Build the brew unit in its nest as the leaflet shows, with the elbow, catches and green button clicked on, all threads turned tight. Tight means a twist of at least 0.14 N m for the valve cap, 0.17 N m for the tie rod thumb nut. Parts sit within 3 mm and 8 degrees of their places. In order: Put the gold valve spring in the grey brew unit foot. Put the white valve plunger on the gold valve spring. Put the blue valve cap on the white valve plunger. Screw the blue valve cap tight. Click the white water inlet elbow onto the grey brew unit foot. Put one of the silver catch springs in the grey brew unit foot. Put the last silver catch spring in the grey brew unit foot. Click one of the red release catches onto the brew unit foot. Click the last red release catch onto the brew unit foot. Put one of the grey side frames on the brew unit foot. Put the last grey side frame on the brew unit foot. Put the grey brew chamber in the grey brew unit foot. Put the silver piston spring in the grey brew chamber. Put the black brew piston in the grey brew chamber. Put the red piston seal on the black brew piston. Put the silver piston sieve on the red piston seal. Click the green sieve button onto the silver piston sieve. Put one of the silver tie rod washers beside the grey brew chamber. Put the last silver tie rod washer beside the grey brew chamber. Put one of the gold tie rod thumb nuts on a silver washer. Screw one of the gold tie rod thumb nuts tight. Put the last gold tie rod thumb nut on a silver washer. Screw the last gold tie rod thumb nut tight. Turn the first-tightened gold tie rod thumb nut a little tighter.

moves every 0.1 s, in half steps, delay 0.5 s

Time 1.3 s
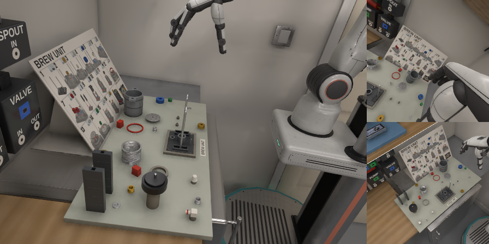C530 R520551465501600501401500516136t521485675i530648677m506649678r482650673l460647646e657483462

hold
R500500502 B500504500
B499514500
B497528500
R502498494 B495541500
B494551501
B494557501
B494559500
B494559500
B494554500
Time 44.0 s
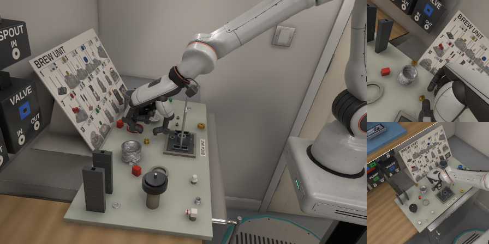C530 R488611415504600504400504502013t525542655i524592657m509562605r486557594l470555585e604487411

R500496502496468502500
R500496502496466502500
R502504502496470500500
R502512500496478500500
R502510500496488500500
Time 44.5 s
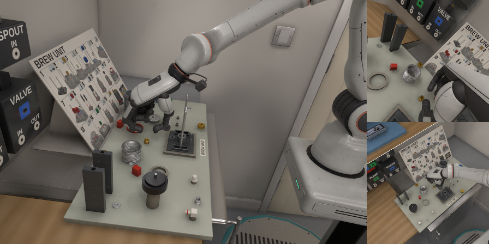C530 R488610415502600503403503477013t525542655i524592657m509562605r486557594l470555585e603488414

R502504500498494500500
hold
hold
hold
R500488500
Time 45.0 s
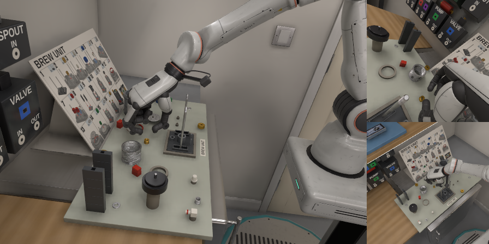C530 R487612415501600500411501455013t525542655i524592657m509562605r486557594l470555585e599490417

R498480500
R498492500
R500512500
R502514500
hold
hold
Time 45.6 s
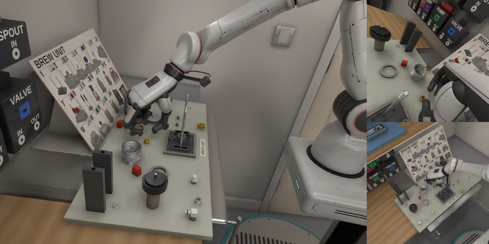C530 R487610415501600500411501454013t525542655i524592657m509562605r486557594l470555585e599490417

hold
hold
hold
hold
R502498500
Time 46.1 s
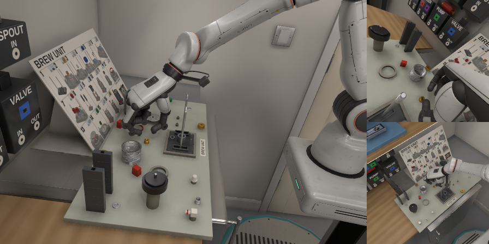C530 R486612415501600500411501454013t525542655i524592657m509562605r486557594l470555585e598490417

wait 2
R502512498
R502526498
R502530500
R502522502
R502512502
hold
R502498500
hold
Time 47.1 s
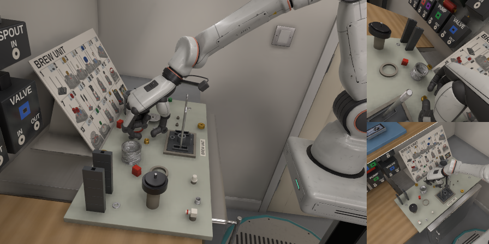C530 R486616414501600500411501454013t525542655i524592657m509562605r486557594l470555585e596492418

hold
Rt500505500i501494500
hold
Ri501494500
Rt500502500i501494500
Rt500502500i501494500
Ri500494500
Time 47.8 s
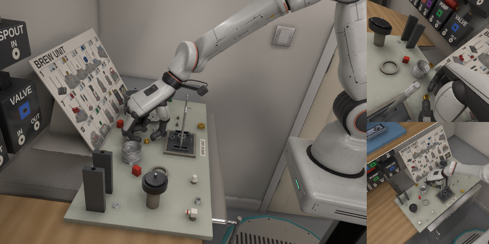C530 R486618414501600500411501454012t525543655i524591657m509562605r486557594l470555585e595492418

Rt499503500i500494499
Rt499504500i500494500
Rt500501499i500498499
Rt501503498i501497498m500500497r500500497l500501497
R502490500i501497497m500499495r500500496l501500496
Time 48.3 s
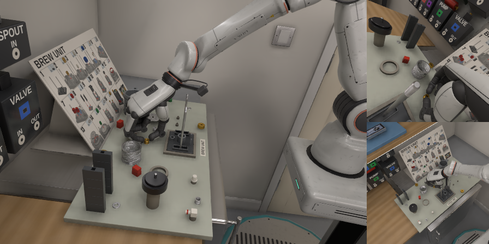C530 R486618414501600500411501454002t525548655i526581657m509562605r486557594l470555585e595492418

R502470500t501505498i501495498r500500496l501501496
R502442500m500500495r500500496l501501496
R502416500m500500495r500500496l501501496
R504398502500498500500r500500496
R506386502m500500496r500501496l500501497
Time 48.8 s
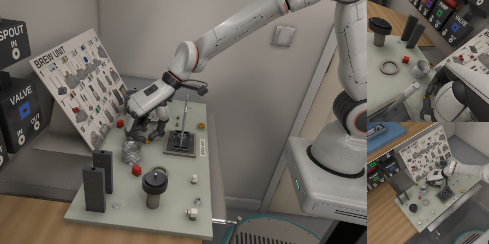C530 R486618414501600500411501454000t524548655i526579657m509561602r486557591l470556582e595492418

R520388503500496498500
R542396504500492498500m500501497r499501497l500501498
R571416509500486498500m500502498r499502498l500501498
R597442511500480498500
R601490511498480498500
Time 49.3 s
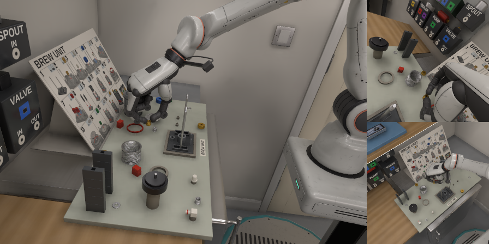C530 R487595414500600500411500454000t524548655i526579658m509561596r487557585l470557577e606487416

R582544508498482498500
R556584505500488496500
R526604503
R508600502
R502584502
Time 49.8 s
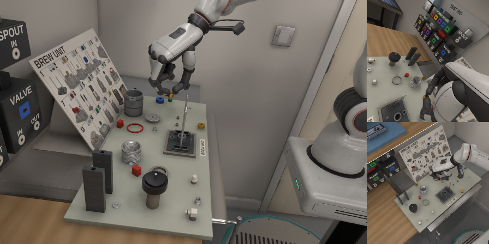C530 R506577416499600501418499442001t524548655i526579658m509563592r486559582l469558574e626482413

R502564502
R502542500
R502524500
hold
hold
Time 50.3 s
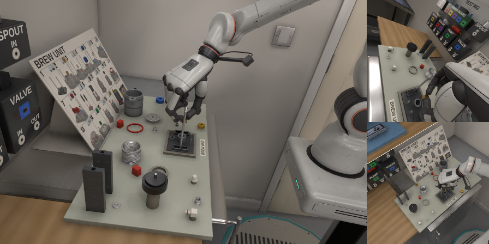C530 R513601417501600500422501438001t524548655i526579658m509563592r486559582l469558574e620483415

hold
hold
R502500500
hold
hold
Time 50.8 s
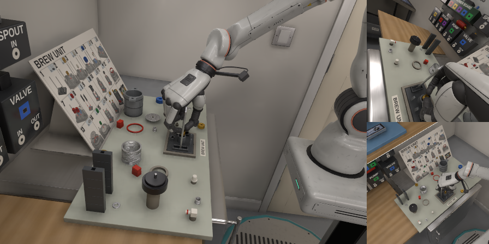C530 R513608417501600500421500438001t524548655i526579658m509563592r486559582l469558574e616484416

hold
R502500502
R500502502
R500504502
hold
R500502500
R500502500
R500502500
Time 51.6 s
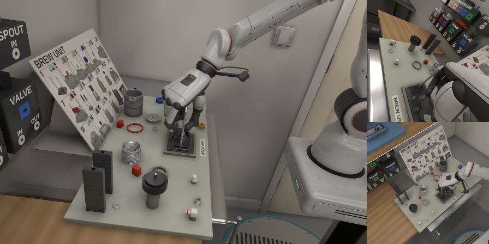C530 R513608417500600500421500438001t524548655i526579658m509563592r486559582l469558574e616484416

hold
R500500500
R500502500
hold
R502500502
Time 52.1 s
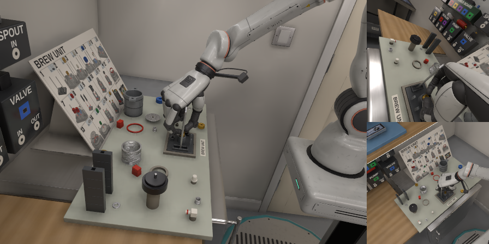C530 R513609417501600500421500438001t524548655i526579658m509563592r486559582l469558574e615484416

hold
hold
R502500500
hold
hold
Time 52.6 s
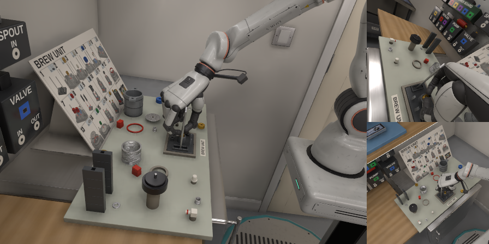C530 R513610417500600500421500438001t524548655i526579658m509563592r486559582l469558574e615484417

hold
R502502500
R502506500t502506497m500500499r500501499
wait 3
Rt500503499i500498499
Rt499500500i500499500
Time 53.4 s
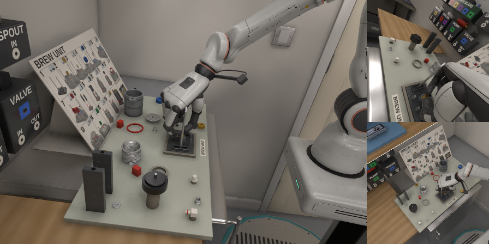C530 R513611417500600500422500438001t524548655i526579658m509563592r486560582l469558574e614484417

Rt500499500i500501500
Rt500498500i500502500
Rt500497500i500504500m500500501r500500501l500500501
Rt500494500i499510499m500499507r500500504l500499502
Rt500496500i499508499m500500509r500500505l501496505
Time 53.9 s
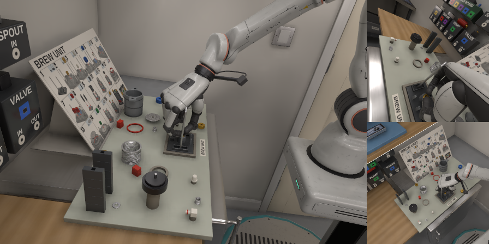C530 R513611417500600500421500438001t525549655i526579658m509563591r486560582l469558574e614484417

Rt500499500m500500509r500500505l501497505
Rm500500507l501498504
Rr500500503
Rr499500503l501500503
Rm500500502
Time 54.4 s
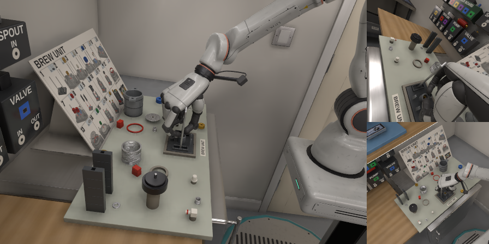C530 R513611417500600500421500438010t525543655i525588657m509562597r486560585l469557577e614484417

Rr500499502l500500502
R502496502r500499502l500500502
R502486502
R502468500r500499501
R500442500r500499501
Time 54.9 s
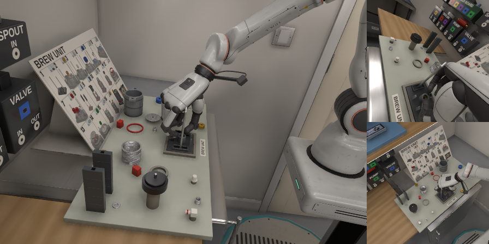C530 R513611417500600500421500438010t525544655i525589657m509562605r485560591l470555582e614484417

R500412500r500499501
R502392500r500499501
R502382500
R505392484
R512420453
R518466427
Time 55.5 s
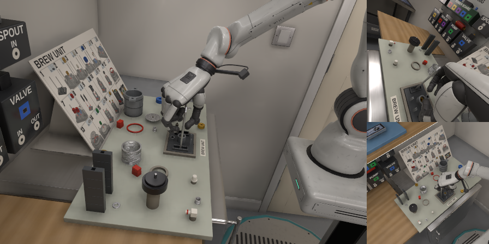C530 R513602417500600500421500438010t525544655i525589657m509562606r486558593l470555584e621483415

R524520409
R523560405
R523572403498502500500
R525572407
R524574415
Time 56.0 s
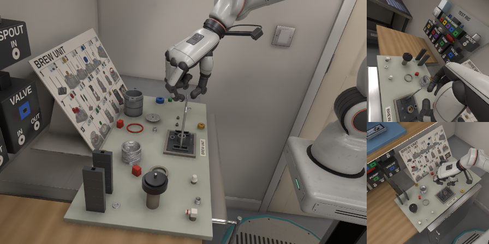C530 R514576410500600501421500438010t525544655i525589657m509562606r486557594l470555584e634481410

R519574431
R514570453
R509562474
R506546492
R502528500
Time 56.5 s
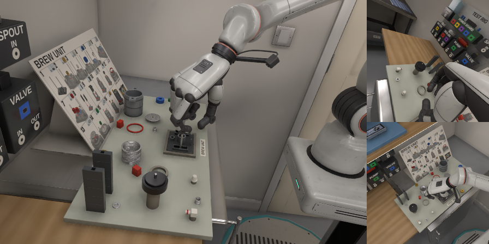C530 R520592385501600501421502439010t525544655i525589657m509562606r486557594l470555584e634481409

hold
R502500502
hold
hold
hold
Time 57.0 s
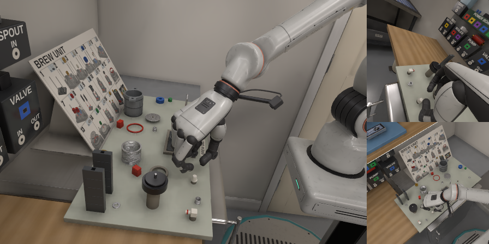C530 R522608375501600501421501439010t525544655i525589657m509562606r486557594l470555584e627482408

R500512502
R500526502
R500528502
R500522502500502500500
R502512502
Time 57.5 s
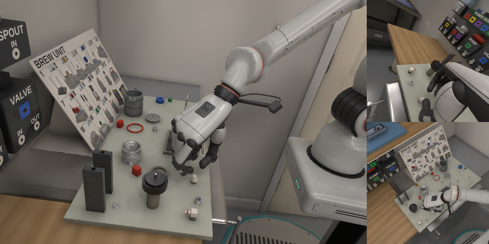C530 R522609375500600500421500439010t525544655i525589657m509562606r486557594l470555584e627482408

hold
hold
Rt499503500i500497500
Rt499505500i500495500
R500500500i501495500
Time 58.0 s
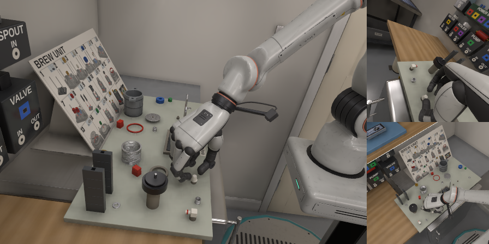C530 R522615375501600500420501439010t525544655i525589657m509562606r486557594l470555584e622482408

Rt500504500i500494500
Ri500494500
Rt500503500i500494500
Rt500503500i501494500
Rt500504499i501494499
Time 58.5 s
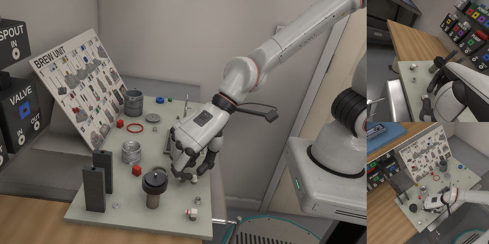C530 R522615375500600500420500440004t524548655i525585657m509562606r486557594l470555584e622482408

Rt501504499
Rt501502498i500498498m499500499l500501500
Rt501504497i501496497m500500495r500500496l501501497
Rl501501496
R502494502t501505498m500500495r500500496
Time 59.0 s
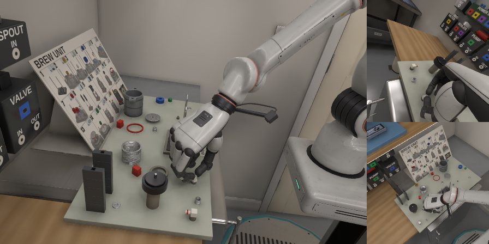C530 R522615375500600500420500440000t524552655i526577658m509562605r486557594l470555584e622482408

R502478502t500505498m500500496r500500496l501501496
R502458502m500500496r500501496
R500430504i500496499m500500496r500501496l501501497
R498406510t500503498i500497499m500500496r500501497l500501498
R493394530m500500498r500501498
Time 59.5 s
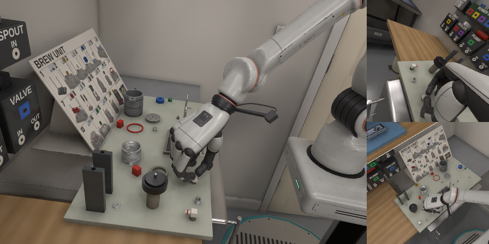C530 R522615375500600500420500439000t524551655i527577657m509562600r486557590l470556581e622482408

R488398551t501504498
R484410575i501496498
R480424591t501505498m500501499r499501499l500500499
R479434597500502498500m500501498r499501498
R477440601l500501498
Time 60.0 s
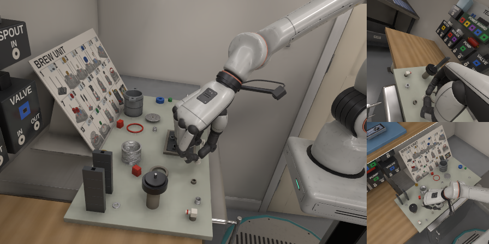C530 R522595378500600500420500440000t524552655i526577657m509562594r486558585l470558576e636481409

R477458603m500500498r500501498
R477482601
R485540571
R494590536
R499616514
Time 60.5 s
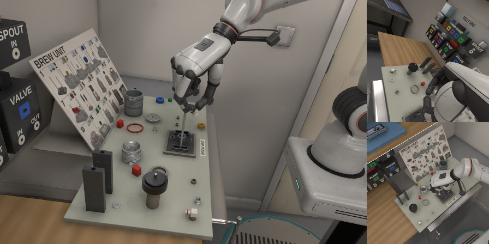C530 R517574402500600499419500441000t524552655i526577657m509563593r485559583l469558575e638481409

R500610504
R502598500
R502578498
R502556500
R502538500
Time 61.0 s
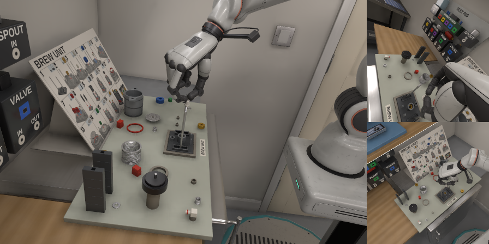C530 R513587418501600499420500440000t524552655i526577657m509563592r486560582l469559574e626482413

R502518500
Rt500503499m500500501
Ri500497498m500500502r500499502l501499502
R502498502m500499503
Rt501503499m500499503r500499503l501499503
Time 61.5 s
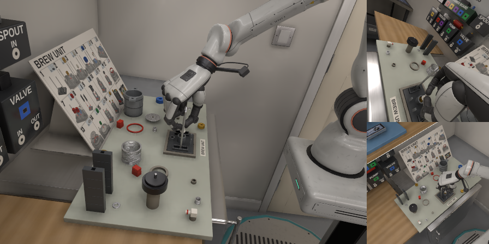C530 R513607417501600500420501440000t524552655i526577657m509563592r486560582l469559574e617484416

Rm500500503
hold
hold
R502502498
R502504496
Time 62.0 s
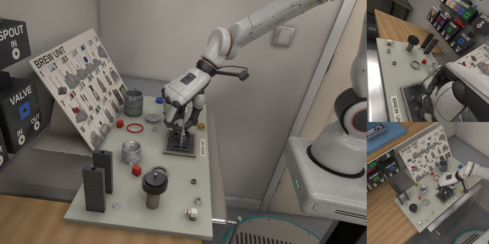C530 R513607417500600500420500440000t524552655i526577657m509562594r486559584l469558576e617484416

R502504498
R502502500
hold
R500502500
hold
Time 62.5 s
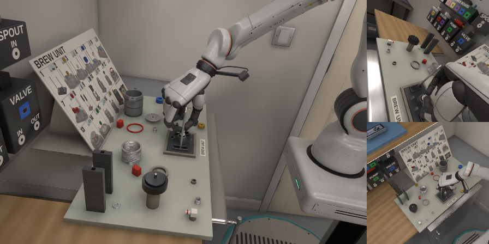C530 R513608417501600500420500440000t524551655i526577657m509563596r486559585l469557577e617484416

R500502502
R500502502
hold
R500500500
R502500500
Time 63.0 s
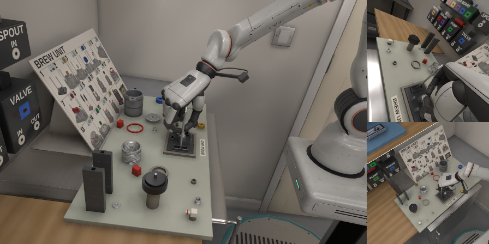C530 R513609417501600500420500440000t525552655i526577657m509563596r486559585l469557577e616484416

hold
R502500500
hold
hold
R502504500
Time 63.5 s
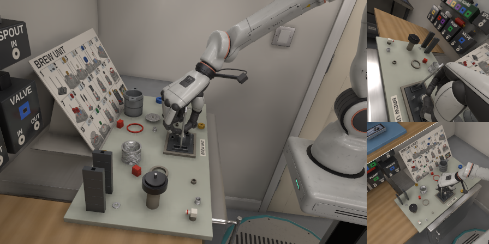C530 R513609417501600500420500440000t525552655i526577657m509563596r486559585l469557577e615484416

R502508500
hold
hold
hold
Rt500502499i500499499
Rt500500499i500499500
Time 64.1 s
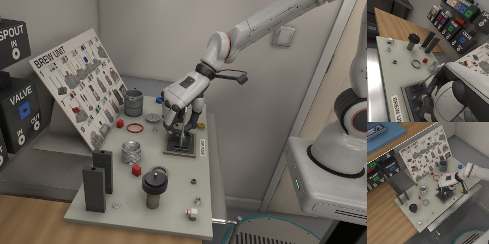C530 R513611417501600500420500440000t525552655i526577657m509563596r486559585l469557577e615484416

Rt500499500i500501500
Rt500498500i500502500
Rt500497501i500503500
Rt500493500i499509500m500500503r500500503l500500502
Rt500489501i498513500r500498504
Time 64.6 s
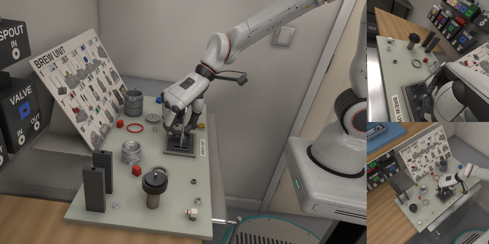C530 R513611417500600500420500440000t524552655i526577657m509563596r486559585l469557577e615484416

Rt499485501i498517499m499501505r500498506l500500504
Rt499488499i498513499m499500503
Rt499494499m500499506r500500503
Rm500499504r500500502l500500502
Rr500500502
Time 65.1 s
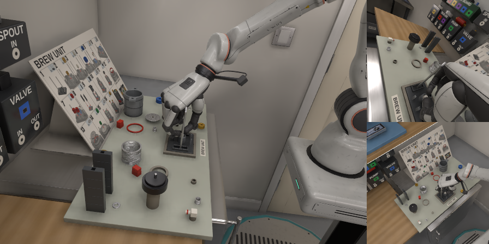C530 R513611417500600500420500440009t524544655i525586657m509563598r486558588l469557579e615484416

Rl501499501
Rl501499501
R500496500
Rl501499501
R502486500
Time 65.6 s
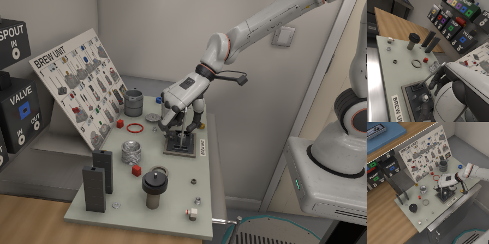C530 R513611417500600500420500440026t523533655i524599656m509562605r486557594l469557583e615484416

R502468502
R502442502
R502416500
R502394500
R500382500
R497390516500498498500
R488410545500492498500
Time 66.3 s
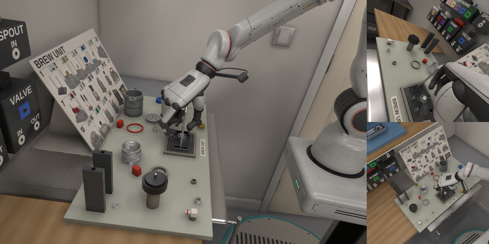C530 R513606417500600500420500440026t523533655i524599656m509562605r486557594l470556584e619483415

R478452573500484498500
R470508592500480498500
R469548602498478498500
R469560604498476498500
R469560604500478498500
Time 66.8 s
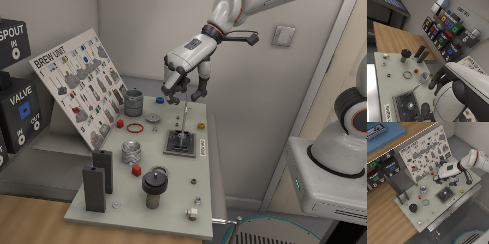C530 R512578420500600501420500440026t523533655i524599656m509562605r486557594l470556584e628482413

R469558602502478500500
R471558602502478500500
R471556600502478500500
R471556598502480502500
R471556596502480502500
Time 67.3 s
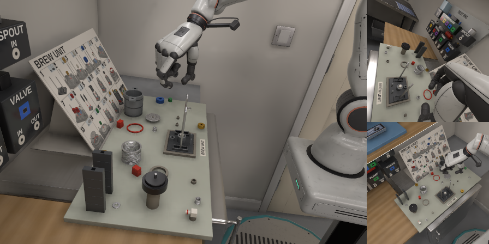C530 R504583445501600499434500425026t523533655i524599656m509562605r486557594l470556584e605489428

R474550585502482500500
R479544569502484500500
R486538551502488502500
R491530526
R496518510502498500500
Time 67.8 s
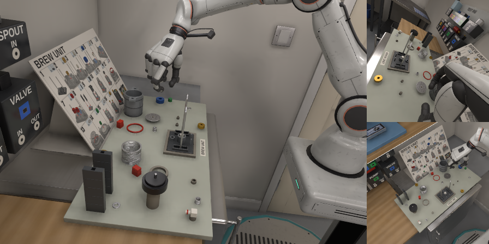C530 R496599473501600500451500413026t523533655i524599656m509562605r486557594l470556584e585509448

hold
hold
hold
hold
hold
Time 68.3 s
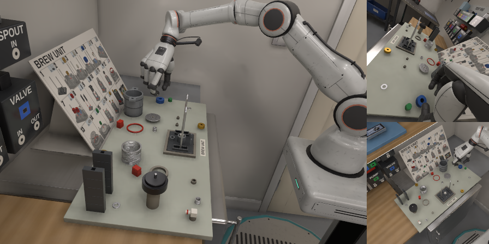C530 R491611488501600499461500408026t523533655i524599656m509562605r486557594l470556584e577524457

hold
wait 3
R502516498
R504534498
R504540498
R502530498
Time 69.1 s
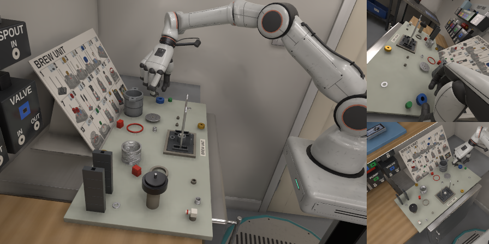C530 R491611488501600500461500408026t523533655i524599656m509562605r486557594l470556584e577524457

R502516498
hold
hold
Rt501504500i500498501
Rt501506500i500496501
